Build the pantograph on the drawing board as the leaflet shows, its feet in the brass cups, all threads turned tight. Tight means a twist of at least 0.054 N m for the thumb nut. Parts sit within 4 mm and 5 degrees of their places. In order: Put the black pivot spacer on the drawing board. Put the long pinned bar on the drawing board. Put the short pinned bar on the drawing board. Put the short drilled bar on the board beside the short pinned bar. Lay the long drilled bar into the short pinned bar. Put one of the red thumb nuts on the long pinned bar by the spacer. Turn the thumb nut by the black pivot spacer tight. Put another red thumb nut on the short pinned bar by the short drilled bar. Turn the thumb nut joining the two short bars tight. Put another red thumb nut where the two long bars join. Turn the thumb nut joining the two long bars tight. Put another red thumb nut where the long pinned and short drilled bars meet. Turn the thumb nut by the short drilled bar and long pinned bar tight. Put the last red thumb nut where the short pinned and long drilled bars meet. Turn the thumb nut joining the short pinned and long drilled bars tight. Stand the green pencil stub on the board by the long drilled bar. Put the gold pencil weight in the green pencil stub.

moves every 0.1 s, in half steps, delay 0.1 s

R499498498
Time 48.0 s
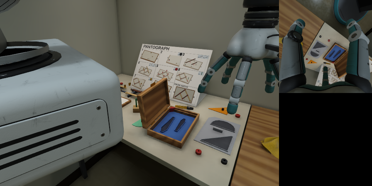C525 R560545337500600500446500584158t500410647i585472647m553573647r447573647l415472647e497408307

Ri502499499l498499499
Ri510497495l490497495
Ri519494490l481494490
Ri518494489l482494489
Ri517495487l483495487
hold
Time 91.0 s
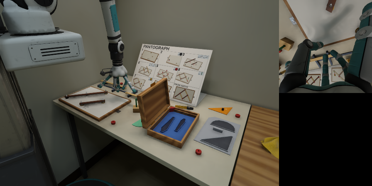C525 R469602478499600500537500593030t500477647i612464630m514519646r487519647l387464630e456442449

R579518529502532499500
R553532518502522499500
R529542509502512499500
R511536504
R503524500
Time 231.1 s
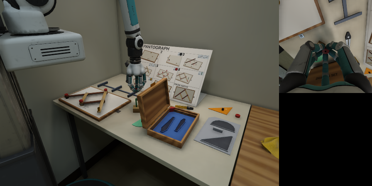C525 R491594458500600500596500472018t500483646i516495646m510514646r490514647l484495646e470435433

R430498517501394502500
R430498517501394502500
R430498517500394500500
R430498520500392500500t500504498i494502497r505494496l507503496
R428498521500392500500
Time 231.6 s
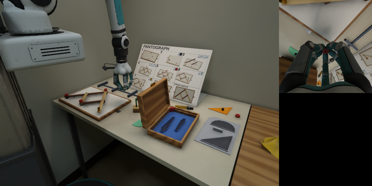C525 R472594463500600500575500566018t500483646i516495646m510514646r490514647l484495646e460433440

R428498521501394502500
R428498524501394502500
R429498525500394500500
R429498528500392500500
R429498528500392500500
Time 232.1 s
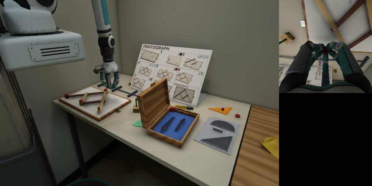C525 R453594470500600500485500599018t500483646i516495646m510514646r491514646l484495646e446432446

R427498526501394502500
R427498526501394502500
R427498526500394500500
R429500528500392500500
R431500528500392500500
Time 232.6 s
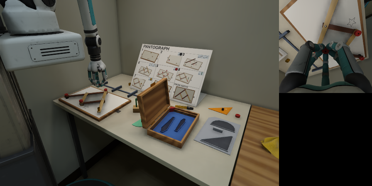C525 R434594478500600500409500541018t500483646i516495646m510514646r491514646l484495646e432433451

R433498524501394502500
R439498522501394502500
R447498519500394500500
R455498516500392500500
R461498514501394502500
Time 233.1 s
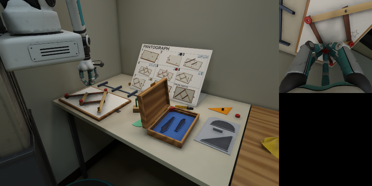C525 R417594485501600500416500446018t500483646i516495646m510514646r491514646l484495646e419434453

R468498511501402502500
R476500511500412500500
R482510506500432500500
R487520502500454500500i494503497m497495498r503494497l507501497
R493524500501474502500
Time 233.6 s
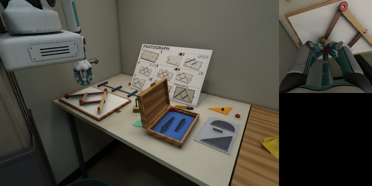C525 R410596488500600500479500402018t500483646i516495646m510514646r491514646l484495646e414436454

R497520500
R500514497500498500500
R500508497
R500504497
hold
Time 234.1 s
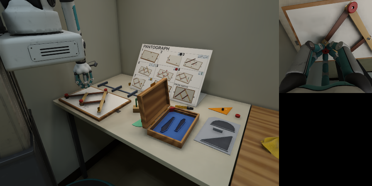C525 R409600488500600500487500401018t500483646i517495646m510514647r490513646l485494646e413440456

Rr504494496l507503496
hold
hold
hold
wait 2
R500502500t500505498i492502496m496494496r505494496
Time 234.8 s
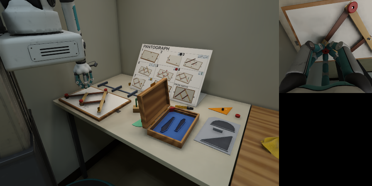C525 R409600488500600500487500401018t500483646i517495646m510514647r490513646l485495646e413441456

R498504501l508503496
R498508501m495494496r505493496
R499512498
R499518498
R500520497
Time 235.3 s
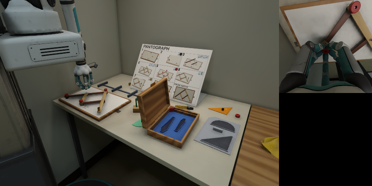C525 R409603489500600500487500401017t500483646i516495646m510514646r491514646l485495646e413442458

R502520499
R502518499
R500516497
R499512498
R499508498
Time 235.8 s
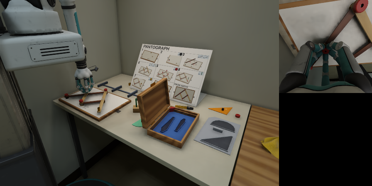C525 R409608489500600500487500401017t500483646i516495646m510514646r491514646l485495646e413447460

hold
hold
R500500497500544500500
R500500497500588500500i492504495
R500500497500604500500
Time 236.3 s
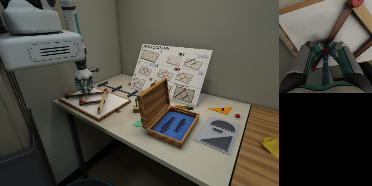C525 R409609489500600500466500406017t500483646i516495646m510514646r491514646l485495646e412448461

R500500497500606500500
R500500497500606500500
R499500498500606500500
R499500498500606500500
R500500497500606500500
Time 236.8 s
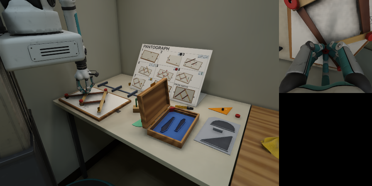C525 R409609489500600500403500477017t500483646i516495646m510514646r491514646l485495646e413448461

R500500497500606500500
R499500498500606500500
R499500498500606500500
R499500498500606500500
R499500498500606500500t500506497i492502496m496494497l508502495
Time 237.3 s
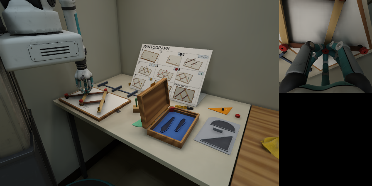C525 R409609489500600500427500568017t500483646i516495646m510514646r491514646l485495646e412448461

R499500498500606500500
R499500498500606500500
R499500498500606500500
R499500498500606500500
R500500497503606500500
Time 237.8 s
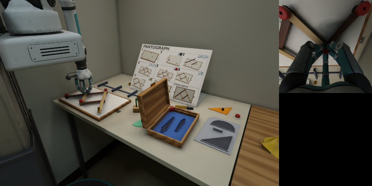C525 R409609489500600500517500599017t500484646i516495646m510514646r491514646l484495645e412449461

R500500497503606500500
R499500498500606500500
R500500500500606500500
R499500498500606500500
R500500497501606502500
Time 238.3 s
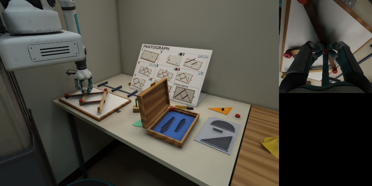C525 R409609489500600500591500540017t500484646i516495646m510514646r491514646l485495645e412449461

R500500497501606502500
R499500498500606500500
R500500500500604500500
R502500499500604500500t500505497i493503497r503494497l507501497
R500500497500606500500t500502499i497501499m498498499r502497499l503501499
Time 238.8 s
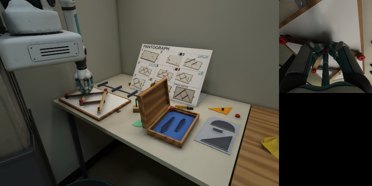C525 R409609489500600500585500447017t500484646i516495646m510514646r491514646l485495645e412449461

R499500498500606500500t500501500i500500499m501500500r500501500l500501500
R499500498500580500500t500499500i501500500m501501500l500500499
R500500497500536500500r499501500l499500500
R500500497500508500500t500499500i501500500m500501500l499499500
Rt500498500i502499500m501502500r498501500l498499500
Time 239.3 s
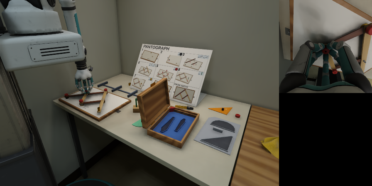C525 R409609489500600500534500406021t500482646i518494646m512515647r490515647l483495645e412449461

Rt500497500l498499500
R502498499502472499500t500498500
R502498499502430499500m501501500r499502500
R499496498500402500500t500499500i501500500r499502500l499499501
R499496498500394500500m500501500l498499501
R499498498500394500500m500501500
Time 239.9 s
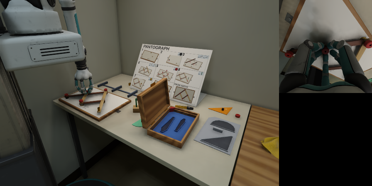C525 R409609489500600500571500429026t500479646i520493646m513517647r488517647l481494646e412449461

R500498497500394500500i501500501
R502498499500394500500
R502498499500396500500
R500500497500396500500t500499501
R500498497500394500500
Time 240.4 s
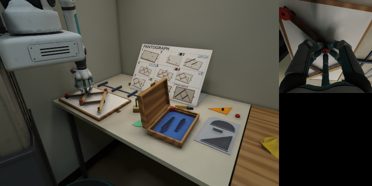C525 R409609489500600500598500520027t500479646i521493647m513518647r488518647l479493646e412448461

R499498498500394500500
R499498498500394500500
R500498497500394500500
R500498497500394500500
R500498500500394500500
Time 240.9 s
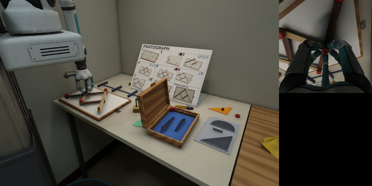C525 R409609489500600500538500593028t500478647i521493647m513518647r488518647l479493646e412448461

R500500500500394500500
R500498497500394500500
R500498497500394500500
R500498497500394500500
R500498497500394500500
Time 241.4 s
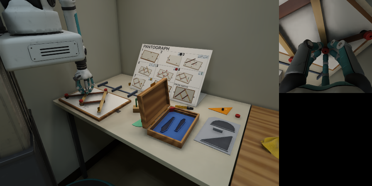C525 R409609489500600500444500583028t500478647i521493647m513518647r488518647l479493646e413448461

R500498497502394499500
R499498498502394499500
R499498498500394500500
R499498498500394500500
R500498497500394500500
